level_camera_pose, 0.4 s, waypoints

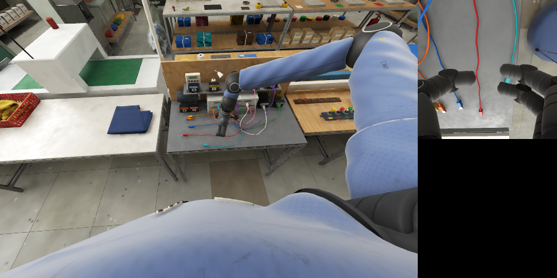R 68 756 531, -12 99 3, -8 2 -100, 32, tips 0 -28 159, 15 27 160, -15 26 160. Base. Camera 877, 0 85 52, 100 0 0
R517689383488599503492502400032t500500500i500500500m500500500 B500500500

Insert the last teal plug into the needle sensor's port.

R497709370488599499524502403032
